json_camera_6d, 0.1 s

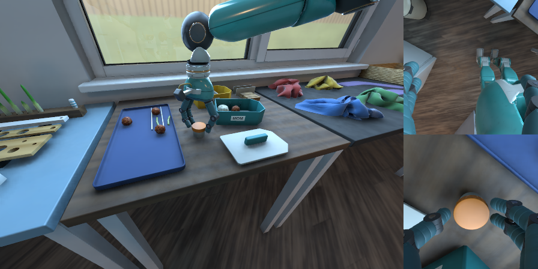R -9 -31 431, 0 82 58, -82 -33 46, 51, tips 0 -35 146, 12 33 146, -12 34 147. L -303 -56 -195, 0 81 58, 70 -42 58, 126, tips 0 75 145, 12 -74 147, -12 -74 147. Base. Head -46 36. Camera 266, 0 -81 -58
{"right": {"position": [-0.009, -0.031, 0.431], "rotation": [-0.570, 0.476, -0.670, -0.822, -0.329, 0.465], "gripper": 0.051, "thumb": [0.000, -0.035, 0.146], "index": [0.012, 0.033, 0.146], "middle": [-0.012, 0.034, 0.147]}, "left": {"position": [-0.303, -0.056, -0.195], "rotation": [-0.717, -0.408, 0.566, 0.698, -0.416, 0.583], "gripper": 0.126, "thumb": [0.000, 0.075, 0.145], "index": [0.012, -0.074, 0.147], "middle": [-0.012, -0.074, 0.147]}, "base": [0.000, 0.000, 0.000], "head": [-0.799, 0.622]}

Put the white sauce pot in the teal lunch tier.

{"right": {"position": [-0.009, -0.031, 0.431], "rotation": [-0.570, 0.475, -0.670, -0.822, -0.329, 0.465], "gripper": 0.056, "thumb": [0.000, -0.037, 0.146], "index": [0.012, 0.036, 0.146], "middle": [-0.012, 0.036, 0.147]}, "left": {"position": [-0.303, -0.055, -0.195], "rotation": [-0.717, -0.407, 0.566, 0.697, -0.416, 0.583], "gripper": 0.126, "thumb": [0.000, 0.075, 0.145], "index": [0.012, -0.074, 0.147], "middle": [-0.012, -0.074, 0.147]}, "base": [0.000, 0.000, 0.000], "head": [-0.799, 0.622]}
